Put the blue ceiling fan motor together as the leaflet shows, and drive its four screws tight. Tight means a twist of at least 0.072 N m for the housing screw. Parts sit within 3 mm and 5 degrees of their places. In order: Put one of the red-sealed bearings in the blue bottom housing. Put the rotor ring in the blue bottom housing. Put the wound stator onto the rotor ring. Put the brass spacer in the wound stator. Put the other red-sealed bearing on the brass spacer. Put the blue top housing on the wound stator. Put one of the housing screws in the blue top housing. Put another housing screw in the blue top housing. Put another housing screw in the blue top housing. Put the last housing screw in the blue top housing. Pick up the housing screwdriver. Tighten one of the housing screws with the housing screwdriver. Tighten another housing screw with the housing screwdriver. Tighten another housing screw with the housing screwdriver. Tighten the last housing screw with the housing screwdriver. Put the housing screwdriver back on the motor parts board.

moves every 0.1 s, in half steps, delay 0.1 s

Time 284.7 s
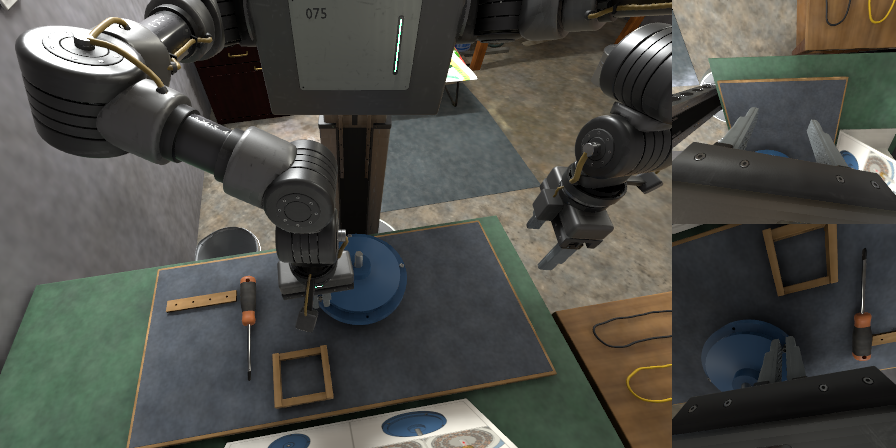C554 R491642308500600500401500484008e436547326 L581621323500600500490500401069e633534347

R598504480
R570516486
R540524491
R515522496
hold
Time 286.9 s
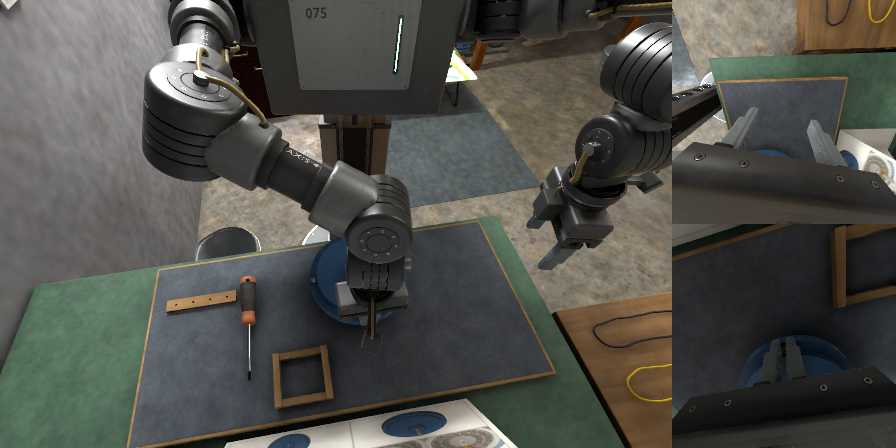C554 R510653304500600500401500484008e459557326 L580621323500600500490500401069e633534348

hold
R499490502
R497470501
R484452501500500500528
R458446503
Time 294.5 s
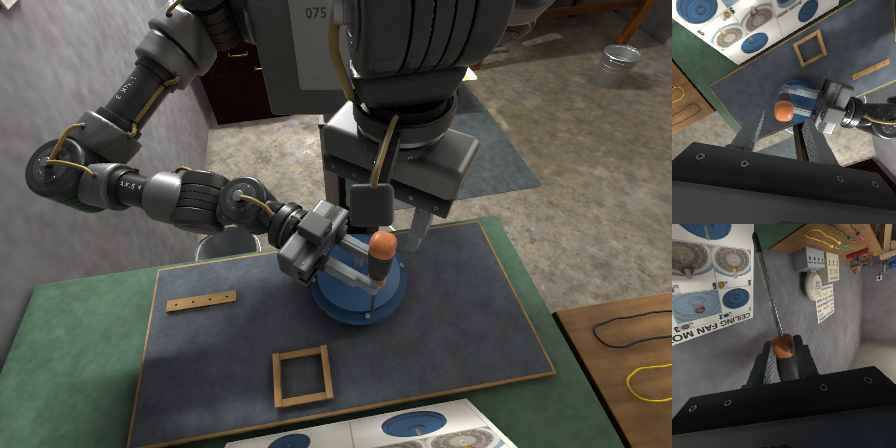C554 R513599298586507449551500586026e390597345 L511573300500600500414500552054e557499345

hold
L500514500
L500530500
L503556499
L501570498
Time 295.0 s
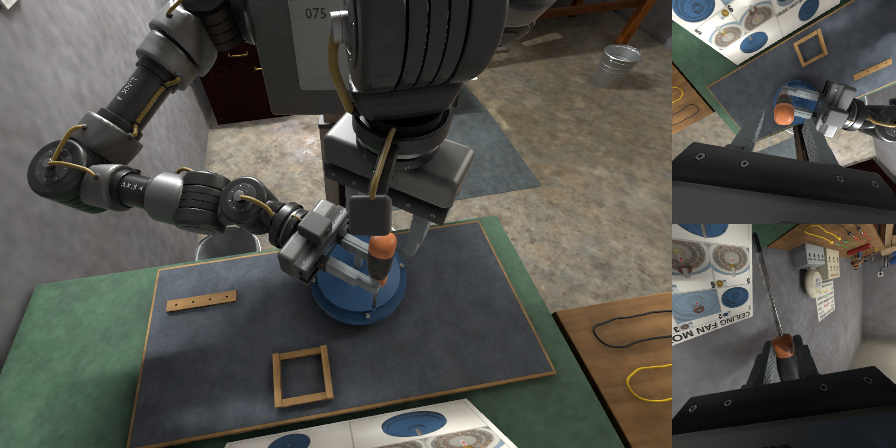C554 R513599298586506449551500586026e390597345 L511577300500600500414500551054e558501344

L500572500
L500560500e512524477
L499544502
L501532503
L501518503
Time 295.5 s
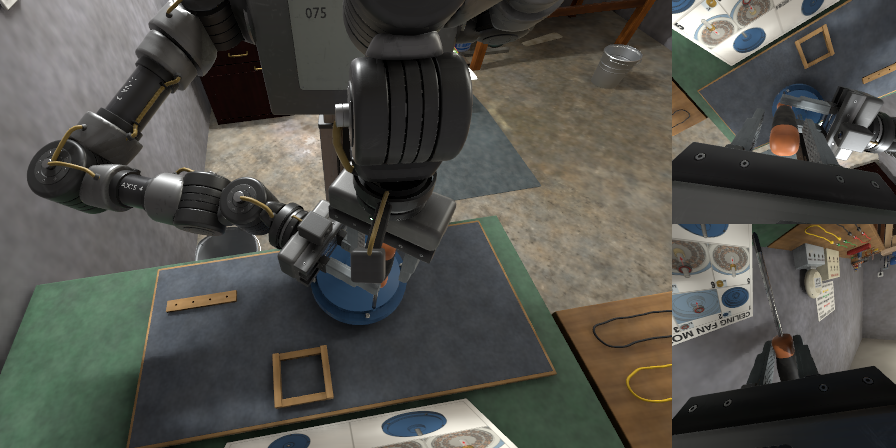C554 R513599298586506449551500586026e390597345 L511591299500600501414500551054e561507338

hold
hold
L500500500500500500460
L499500502500500500460
L500500500500500500460
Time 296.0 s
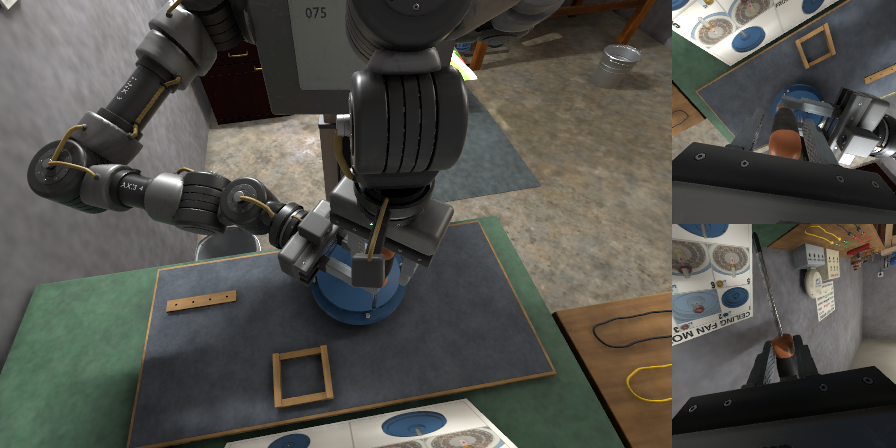C554 R513599298586506449551500586026e390597345 L511593299500600500414500551053e561508337

L500498500500500500460
L500498500500500500468
hold
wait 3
R499500502500500500520
hold
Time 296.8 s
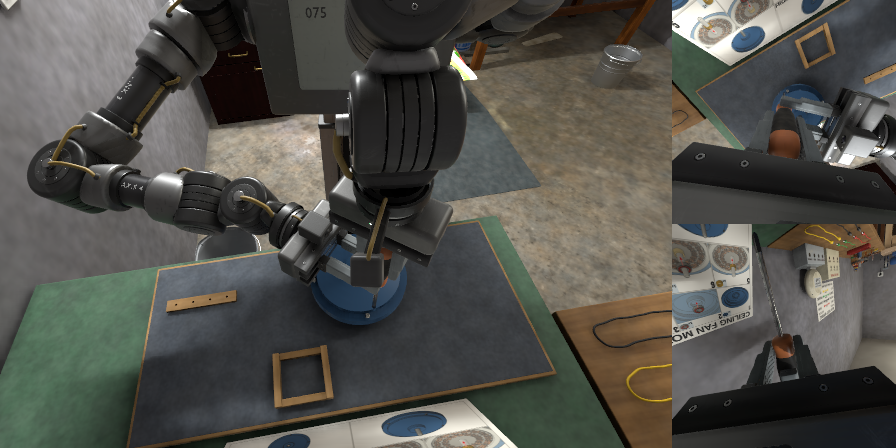C554 R513599298586506449551500586026e390597345 L511593299500600501414500552029e561508337

hold
R500500500
R499500502
R487500509
R468500520
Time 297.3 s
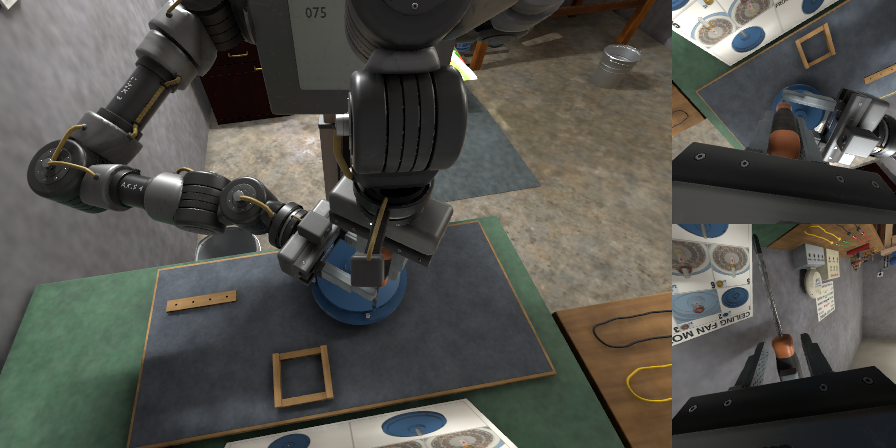C554 R513599298586506449551500586046e390597345 L511593299500600500414500551029e561508337

R444500532
R424498536
R412498514
R409500485 L500500504498496499500
R406500460e442466549 L498500517498480499500
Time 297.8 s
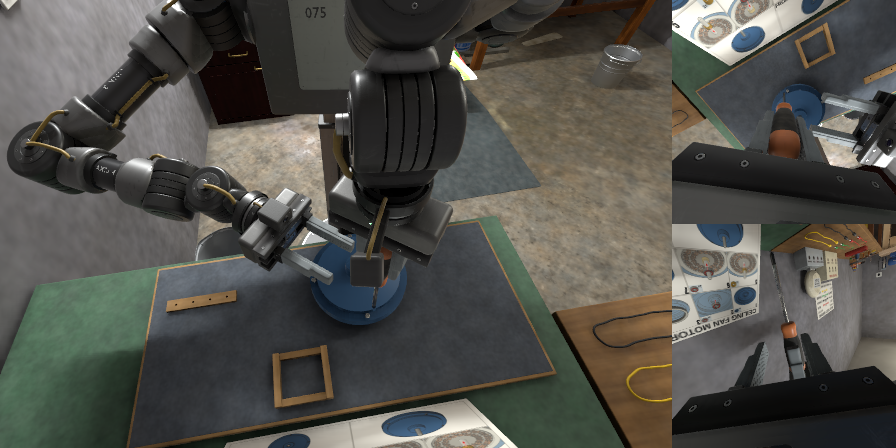C554 R497599304586506449551500586046e378595355 L511593300500600500414500551029e561508337

R405500448e450460542 L495500536500456500500
R405500443 L490500564500426500500
R405500443 L485498587500400500500
R409498445 L484498599500386500500e519506494
R412498449 L483500601500380500500e512506495
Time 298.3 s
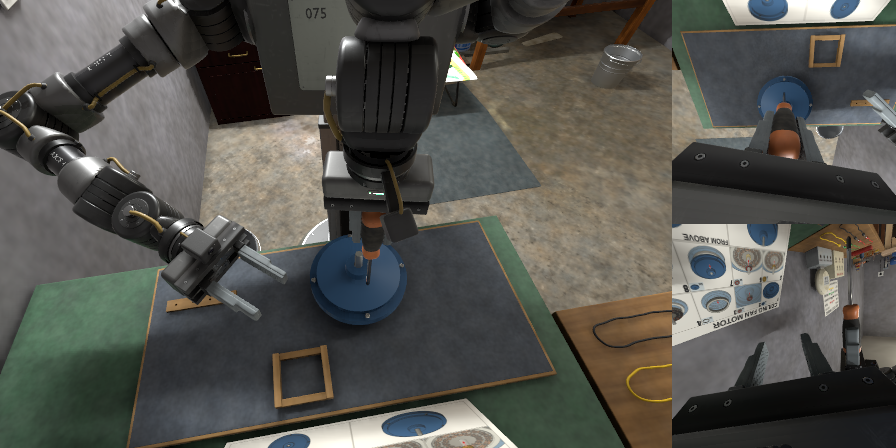C554 R474599291586506449551499586046e366588365 L509593313500600499400500500029e565509336

R429500458 L484506599500378500500e502510492
R450500470 L484514595502378501500e493518487
R475500483 L486532589502380501500e485530481
R490500493 L486550580502384501500e475528483
L488564577503384499500e466524487
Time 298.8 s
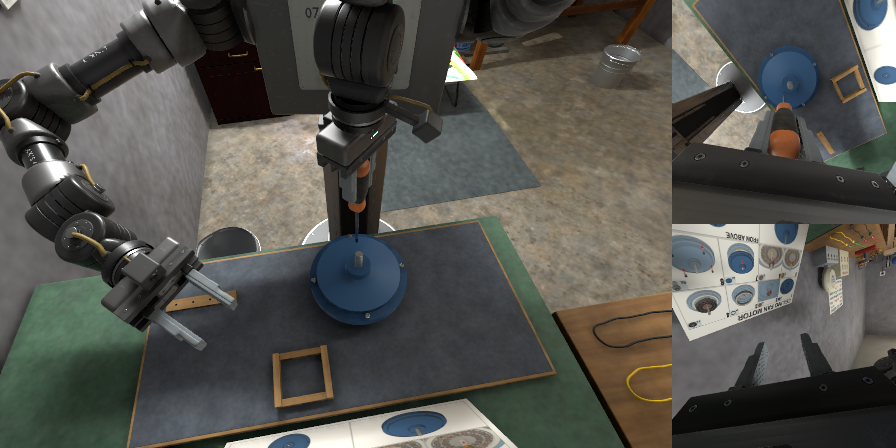C554 R461599283586506449551500586046e363585369 L505597335500600499446499416029e566512334

L487564574502384501500e461526489
L490556564502402501500e464532486
L493542546502428501500e472530488
L496538525502458501500
L499538511
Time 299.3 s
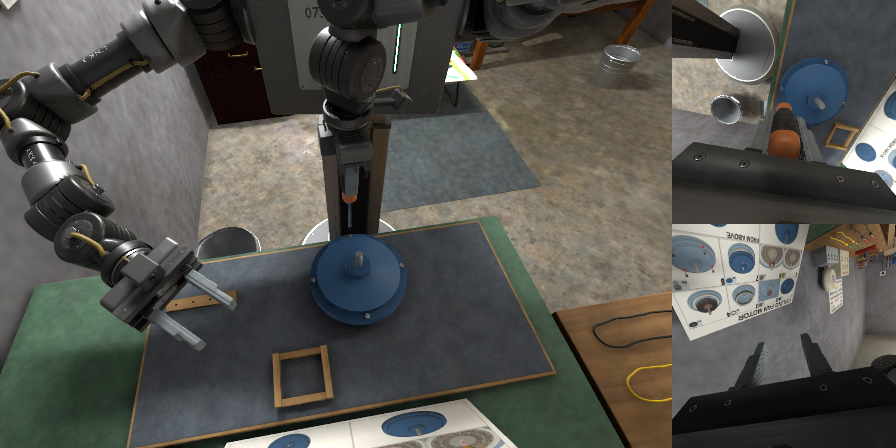C554 R461599283586506449551500586046e363585369 L502610350500600500521500402029e557519330

L501528503
hold
L500502500
hold
hold
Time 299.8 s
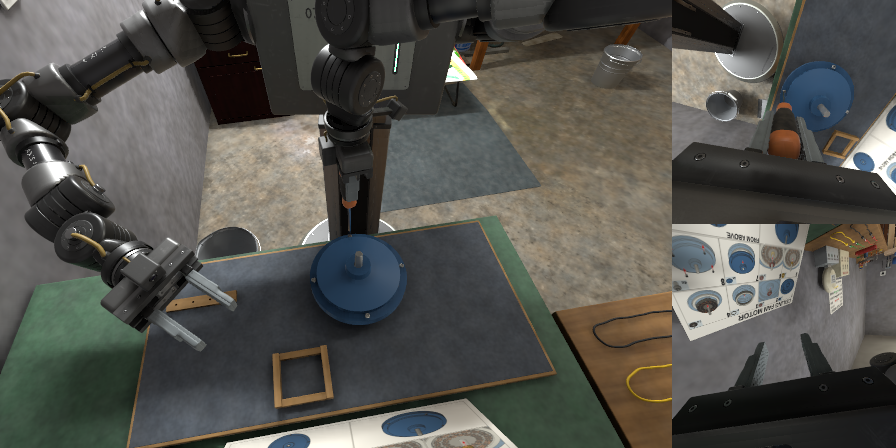C554 R461599283586506449551500586046e363585369 L502615350500600500524500403029e555523329

L500504500
L503510499
L503514499
L502512501500504500500
L500508500500524500500
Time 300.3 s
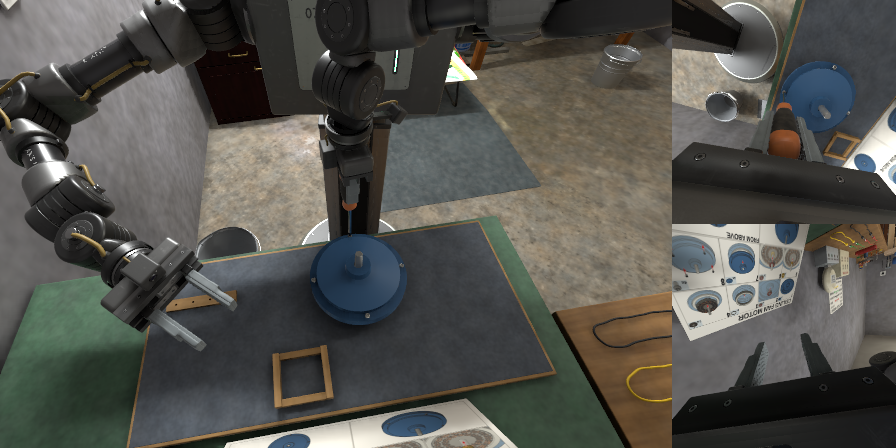C554 R461599283586506449551500586046e363585369 L502617350500600501524500403029e555525328

L500508500500550500500
L500508500501582498500
L501508498500608500500
L503506499500624500500e495492506
L503506499500628500500
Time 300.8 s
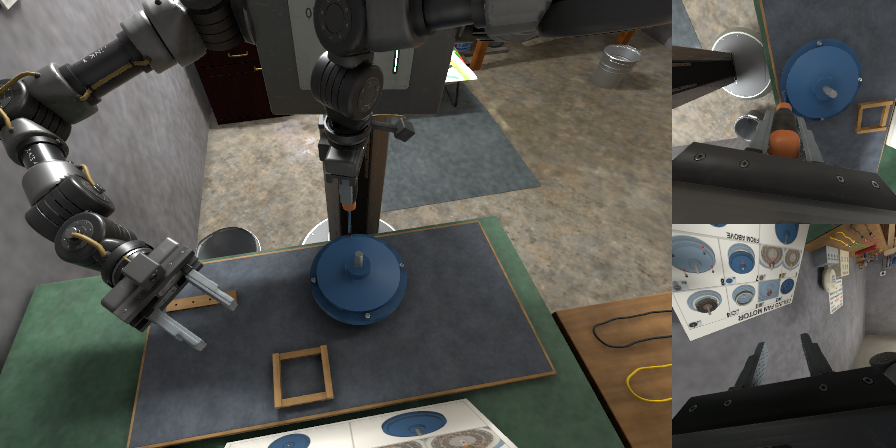C554 R461599283586506449551500586046e363585369 L502617350501600500466501406029e554525328

L503506499498628499500
L501506498498630499500
L501506498498630499500e496494504
L501506498500630500500
L501506498499628502500
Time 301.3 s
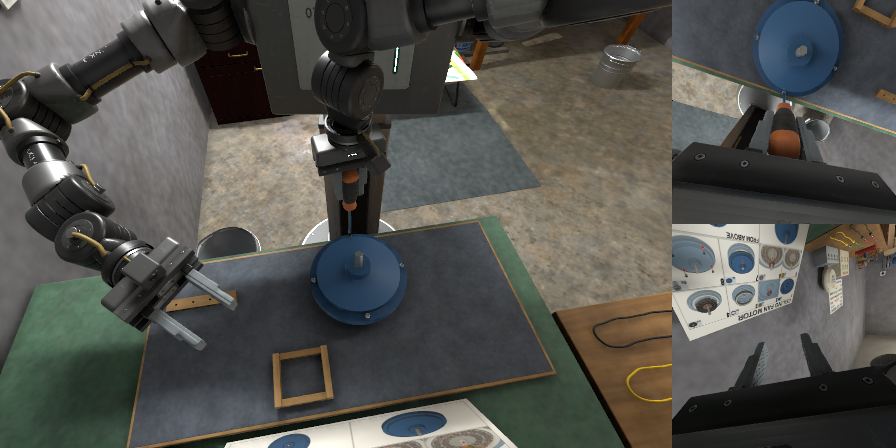C554 R461599283586506449551500586046e363585369 L502617350501600500401501484029e554522329

L501506498499630502500e498494504
L501506498499628502500
L499506497499628502500
L499506497499628502500
L499506497499628502500e497494505
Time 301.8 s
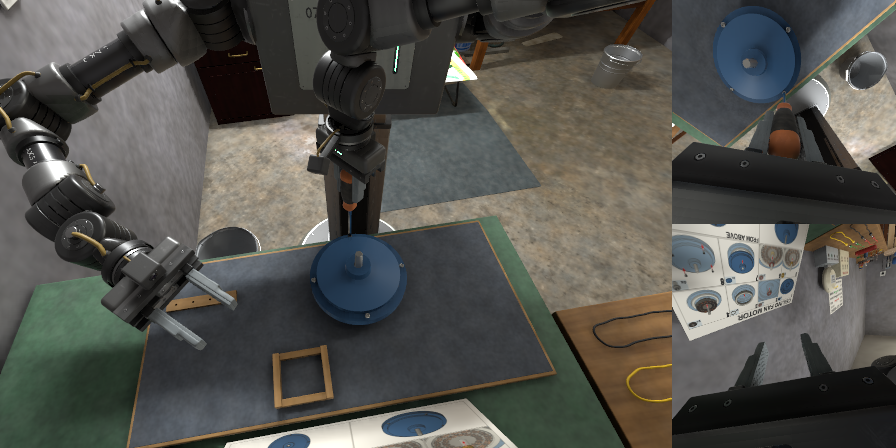C554 R461599283586506449551500586046e363585369 L502617350500600500438500578029e554521330

L498506499499630502500
L498508499499630502500
L498508499499628502500
L498508499499630502500e499496502
L498508499502630501500e498494504
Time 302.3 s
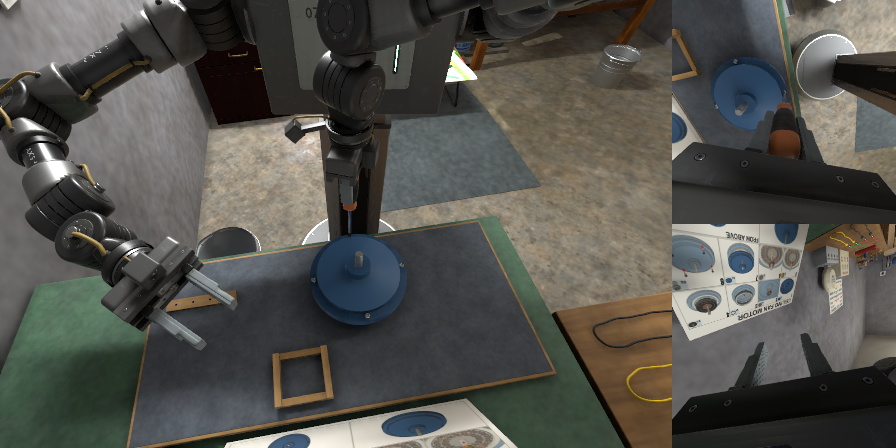C554 R461599283586506449551500586046e363585369 L502617350500600500538500593029e554519331

L498508499502630501500
L498508499502630501500
L499508502501630503500
L499508502501628503500
L499508502502620501500e496494504
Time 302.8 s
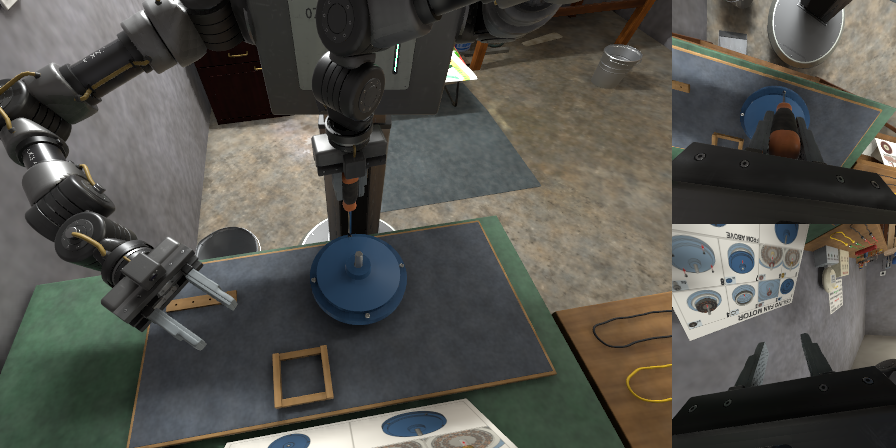C554 R461599283586506449551500586046e363585369 L502617350500600500599500511029e554517332

L500508500502582501500e494496504
Le497500501
hold
hold
hold
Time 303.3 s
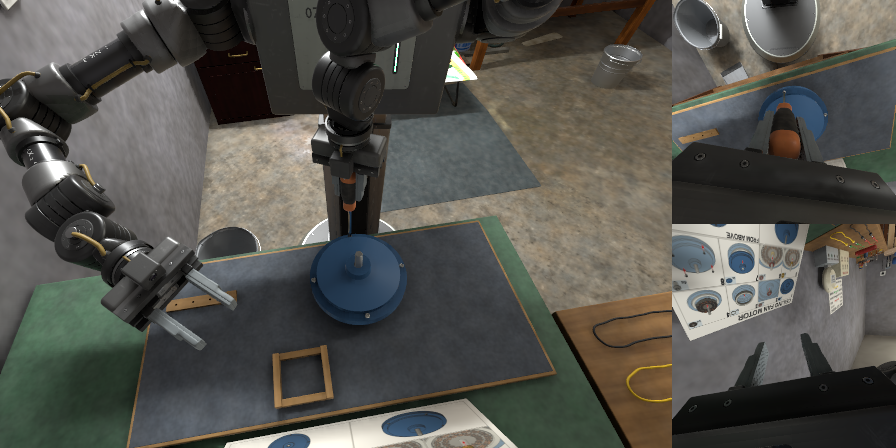C554 R461599283586506449551500586046e363585369 L502617350500600500594500465029e553515334

L500496500
L499486502500496500500
L499484502500478500500
L500490500500452500500
L503498499500418500500
L501500498500394500500
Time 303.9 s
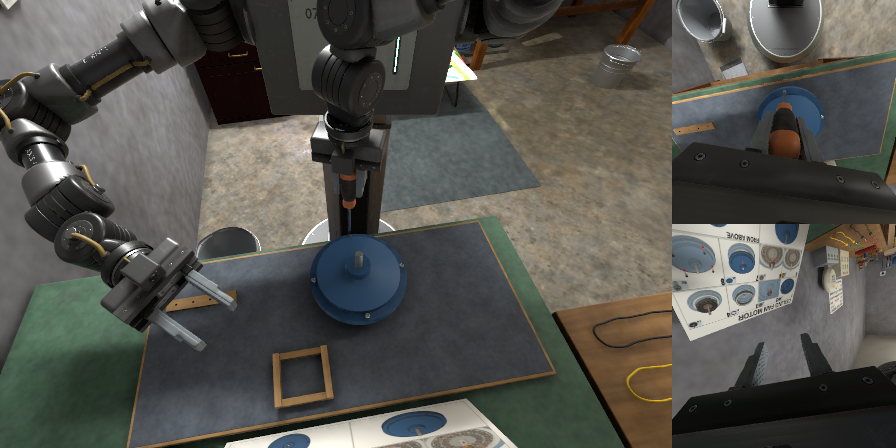C554 R461599283586506449551500586046e363585369 L502615350500600501598500479029e554515334

L500500500500382500500
L500500500500378500500e502506496
L502500501500378500500
L502500501500378500500
L502500501500378500500
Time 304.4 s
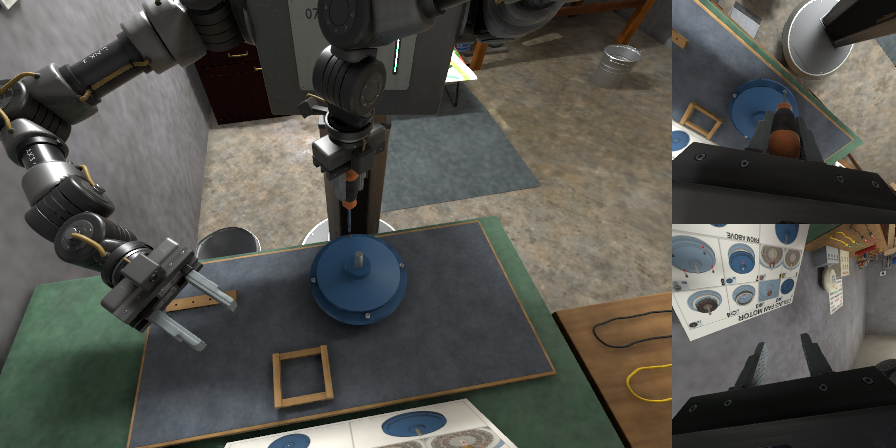C554 R461599283586506449551500586046e363585369 L502615350500600500574500567029e555517333

L502500501500376500500e499502497
L502500501500376500500
L501498503500376500500
L501500503500376500500
L500500500500376500500e498504499
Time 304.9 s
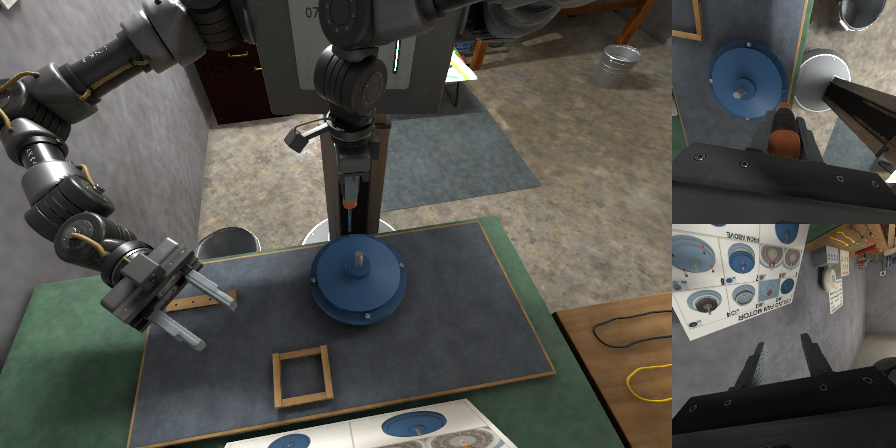C554 R461599283586506449551500586046e363585369 L502615350499600500482500598029e555518331

L500500500500378500500
L499498502500378500500
L499498502500378500500
L499500502500376500500
L500500500500378500500e496502500
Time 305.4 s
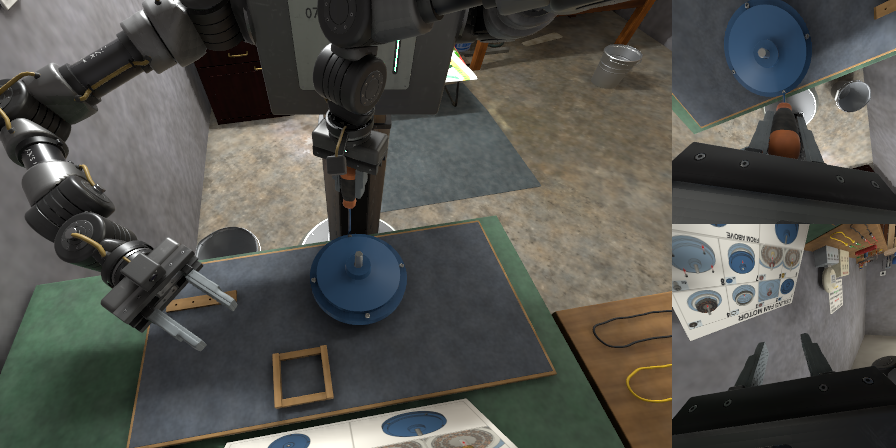C554 R461599283586506449551500586046e363585369 L502615350500600500406500535029e555520331

L499500502500376500500
L500498500501376498500
L499500502501376498500
L500500500500378500500
L500500500500384500500e501504498
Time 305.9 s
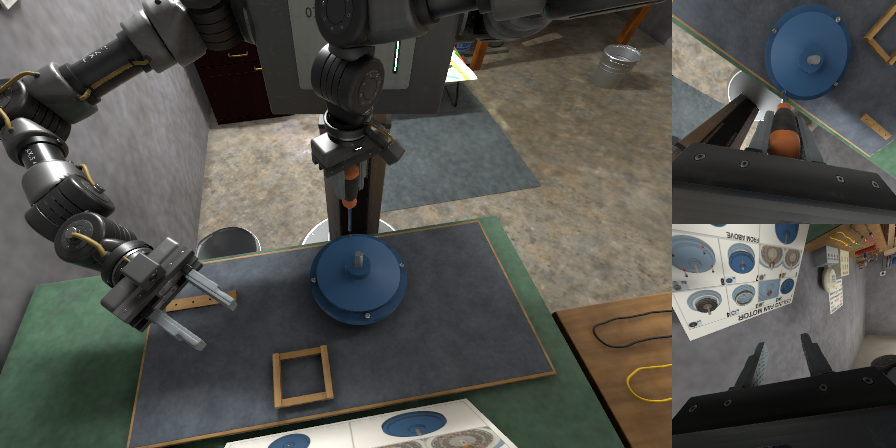C554 R461599283586506449551500586046e363585369 L502615350501600500421501438029e555521330

L502500501500422500500
L502500501500466500500
hold
hold
L500498500500500500500
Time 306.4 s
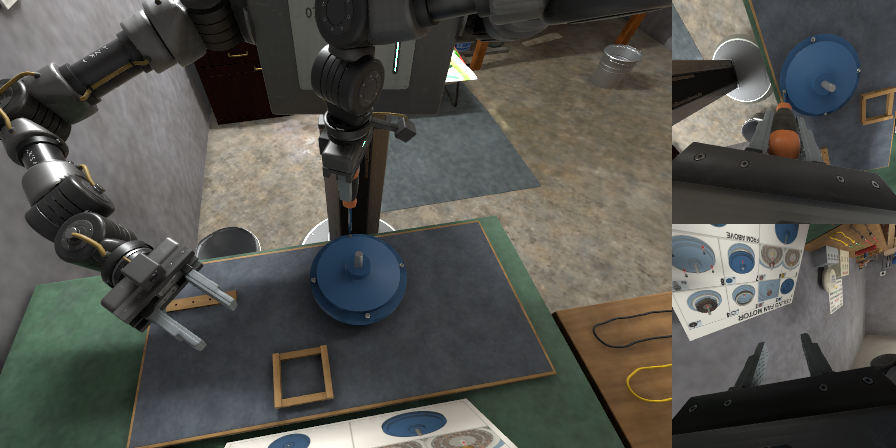C554 R461599283586506449551500586046e363585369 L502615350501600500465500406029e555522329

L500502500
L500506500
L500512500
L500514500
L500512500500512500500
L500508500500534500500
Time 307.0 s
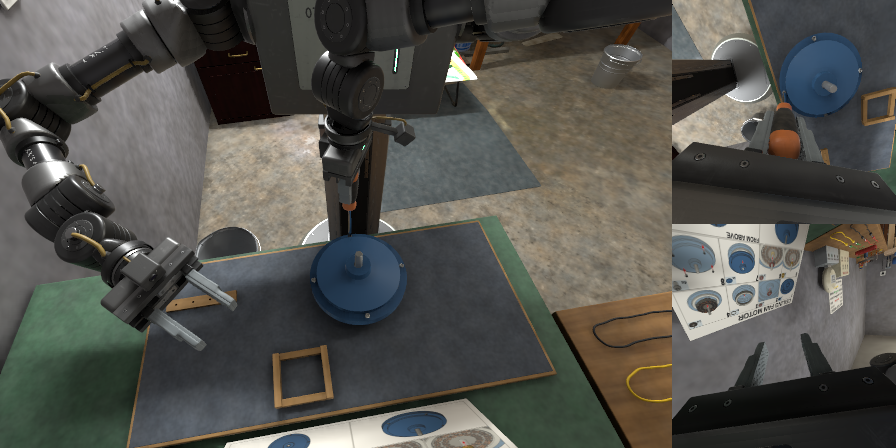C554 R461599283586506449551500586046e363585369 L502617350500600500465500406029e554523329

L502508501500566500500
L503508499500596500500
L501508498500616500500e498496504
L501508498500622500500e497494505
L501508498500624500500e496494504
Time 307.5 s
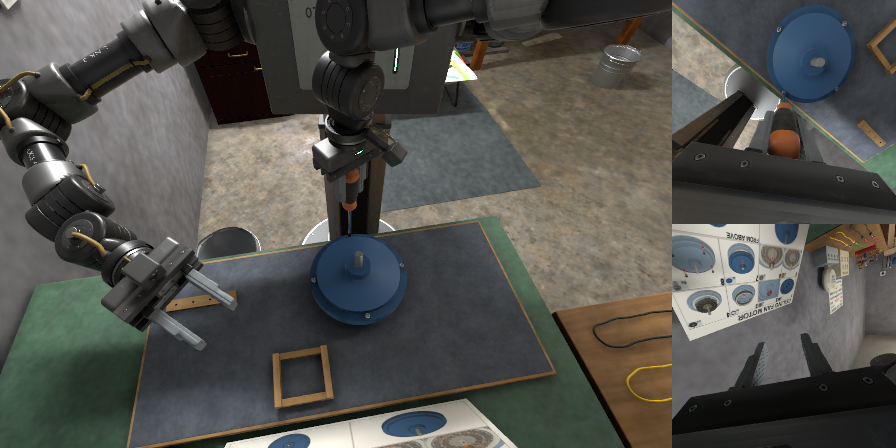C554 R461599283586506449551500586046e363585369 L502617350500600500414500449029e554523329

L501508498500624500500
L501508498500624500500
L499508497500626500500
L499508497499624502500
L499508497499624502500e498494504
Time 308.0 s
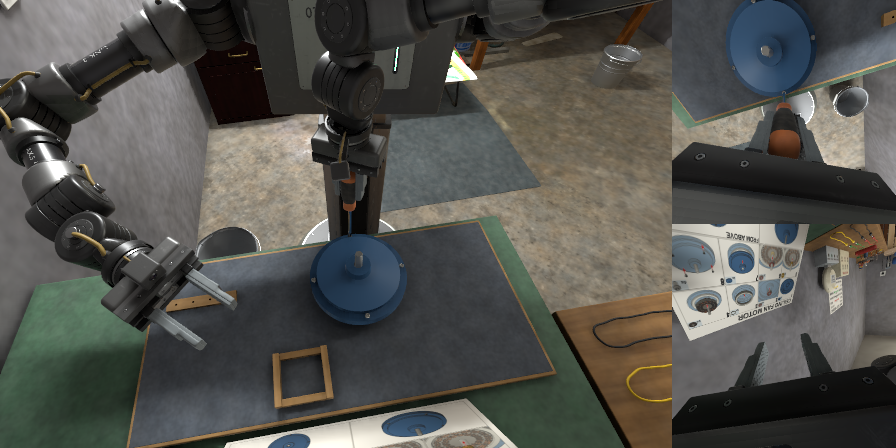C554 R461599283586506449551500586046e363585369 L502617350501600500412501547029e554521330

L499508497499624502500
L499508497499626502500
L497508496499624502500
L497508496499624502500
L496508498499624502500e499496502
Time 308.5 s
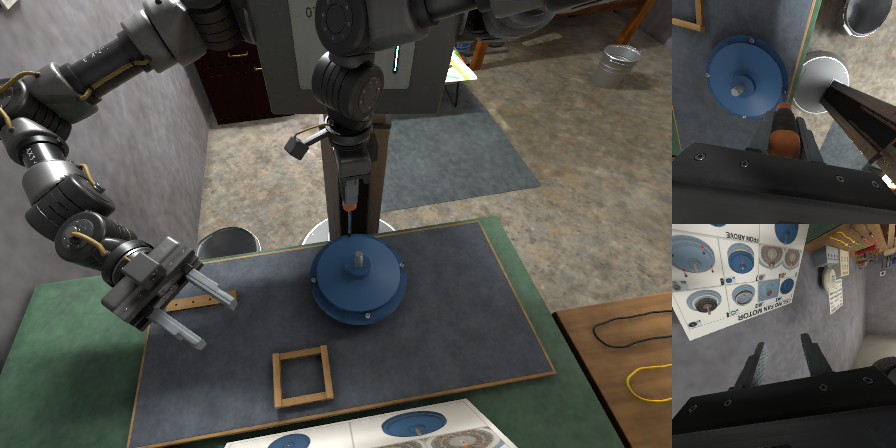C554 R461599283586506449551500586046e363585369 L502617350501600500494500600029e554520331

L498508499500624504500e500494504
L498508499500626504500
L497508501501626503500
L497508501501626503500
L497508501501624503500
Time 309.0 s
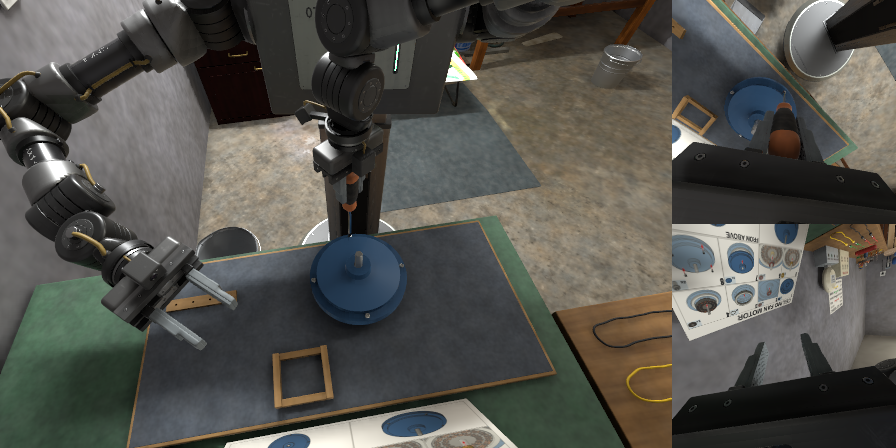C554 R461599283586506449551500586046e363585369 L502617350501600500582499557029e553518332

L497508501501624503500e498496504
L497508501501624503500e496494504
L497504501501600503500
L499494502502556501500
L499490502502508501500
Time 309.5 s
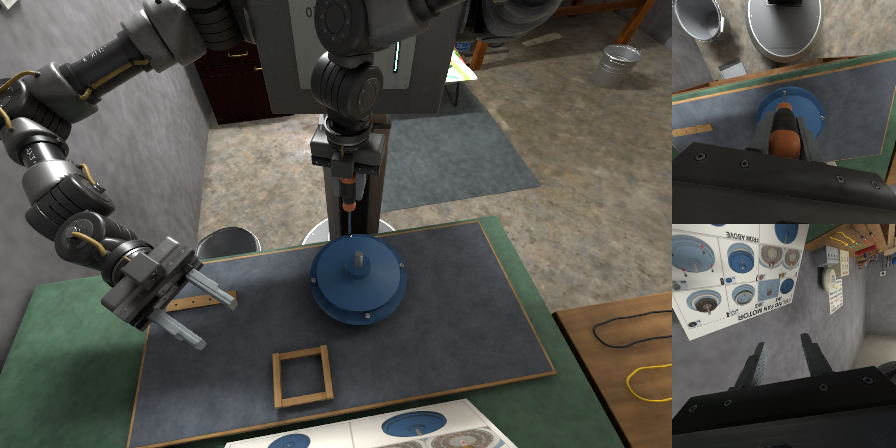C554 R461599283586506449551500586046e363585369 L502617350501600500595499469029e552516333

L499490502501470503500
L500494500499436502500
L501498498500406500500
L501498498500386500500e504504497
L500500500500378500500
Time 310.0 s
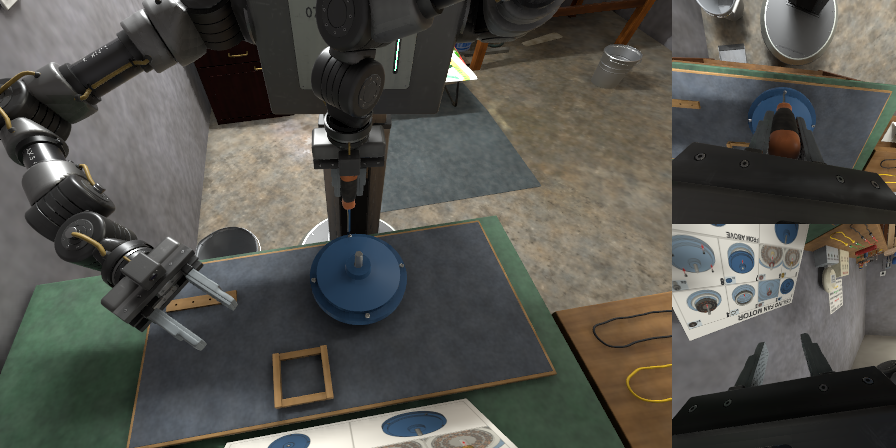C554 R461599283586506449551500586046e363585369 L502616350500600501599500512029e554516333

L500500500500376500500
L500500500500378500500
L503500499500376500500e502504496
L503500499500378500500
R500500500 L502500501500376500500
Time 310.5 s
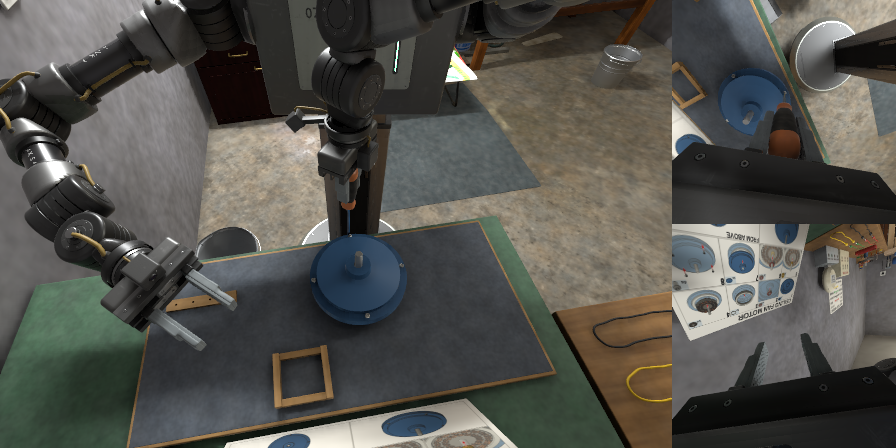C554 R461599283586506449551500586046e363585369 L502616350500600500541500591029e554518332

L500500500500376500500
L500500500500376500500e501504498
L502500501500378500500
L502498501500378500500
L502498501500376500500
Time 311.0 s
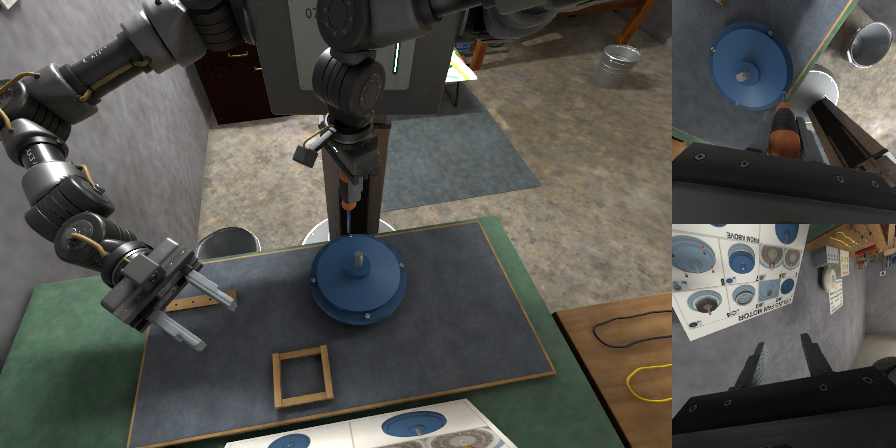C554 R461599283586506449551500586046e363585369 L502616350500600500444500583029e555519331

L502498501500376500500e498504499
L502500501500378500500
L501500503500378500500
L499500502500378500500
L499500502500376500500e496504498
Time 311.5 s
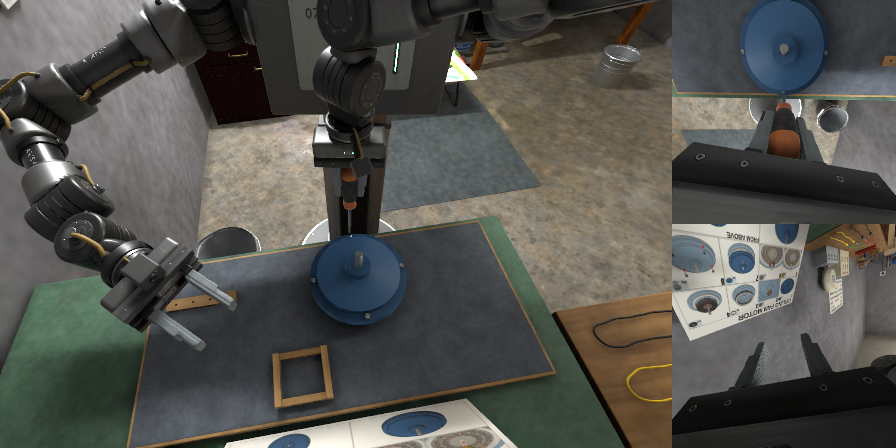C554 R461599283586506449551500586046e363585369 L502616350500600499400500495029e555521330

L500500500501376498500
L500500500501376498500
L499500502500378500500
L499500502500402500500
L501500503500444500500
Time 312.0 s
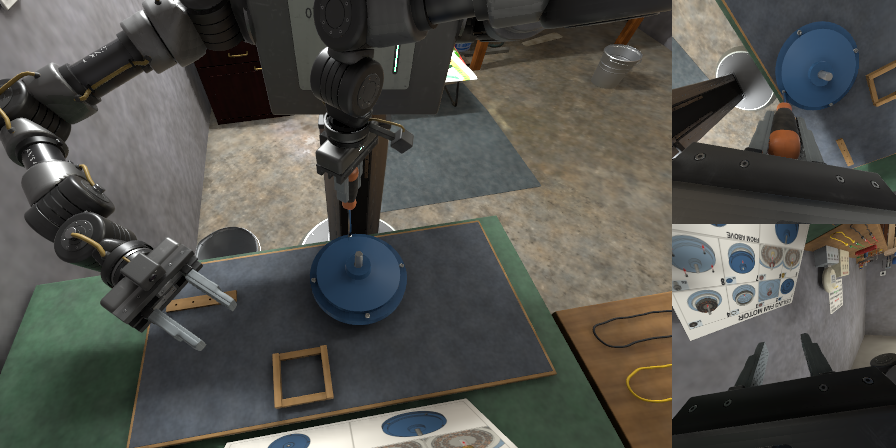C554 R461599283586506449551500586046e363585369 L502616350501600500452500413029e554523329

hold
hold
L500498500
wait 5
L500502500
L501506498e499498502
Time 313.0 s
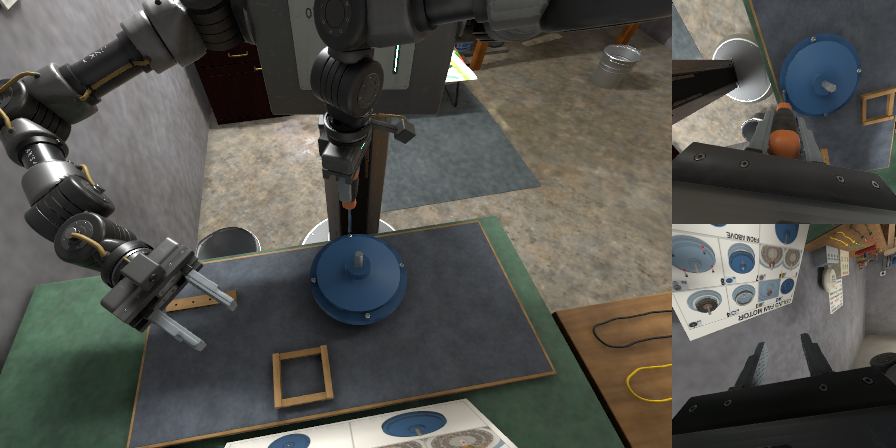C554 R461599283586506449551500586046e363585369 L502616350501600500465500406029e555523329

L500512500
L502512501500504500500
L502510501500524500500
L502506501500550500500
L501506498500582500500
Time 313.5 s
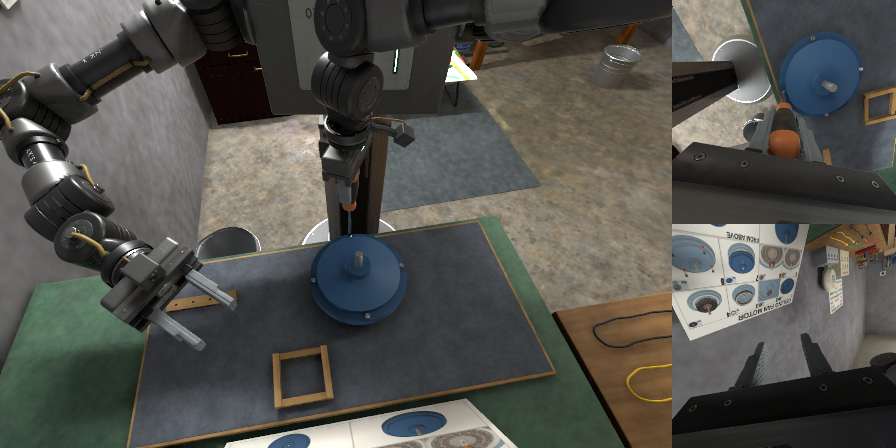C554 R461599283586506449551500586046e363585369 L502617350501600500461500408029e554524329

L501506498500606500500
L501506498500618500500e496494504
L501506498500624500500
L500506500497624501500
L500508500497624501500
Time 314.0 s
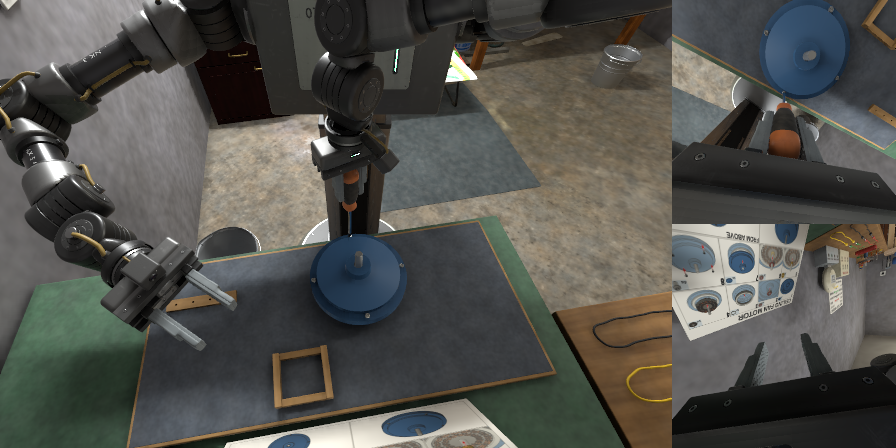C554 R461599283586506449551500586046e363585369 L502617350501600500405501467029e554522329

L501508498499624502500e498494504
L499508497500624500500
L499508497500624500500
L499508497499624502500
L499508497499624502500
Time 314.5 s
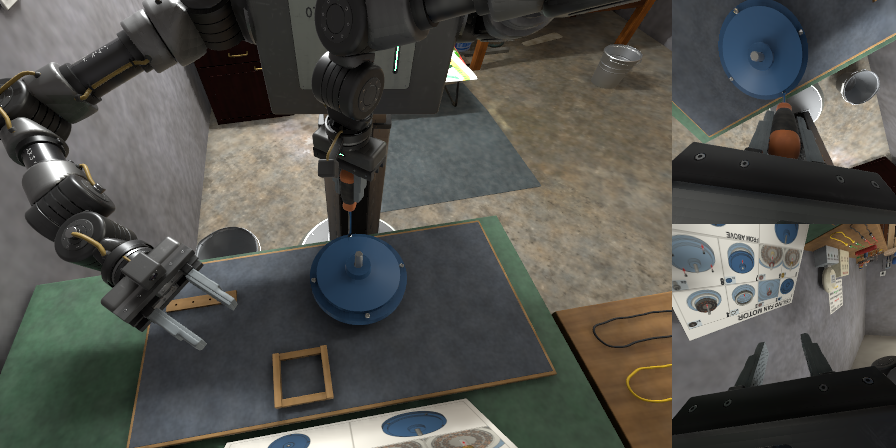C554 R461599283586506449551500586046e363585369 L502617350501600500423501564029e554520330

L499508497499624502500e501496503
L498508499499624502500e498494504
L498508499499624502500e501496503
L498508499499624502500e500498500
L498508499502624501500
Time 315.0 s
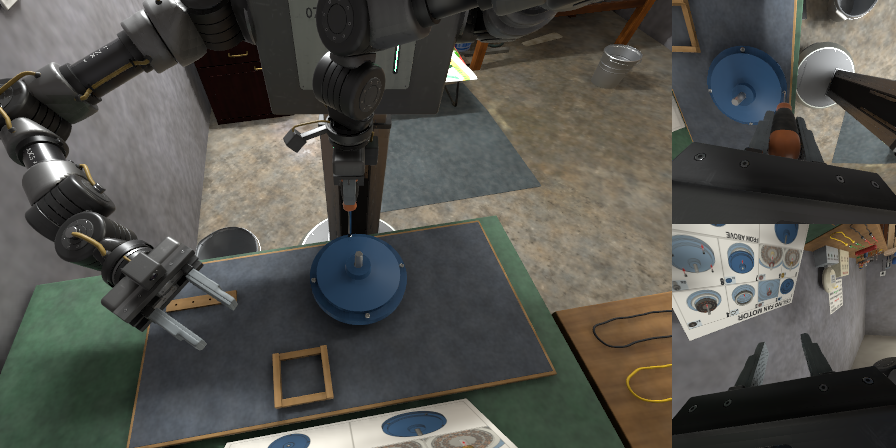C554 R461599283586506449551500586046e363585369 L502617350500600500514500599029e554519331

L498508499502624501500
L498508499502624501500
L500508500501624503500e501496503
L500508500501624503500
L499508502502624501500
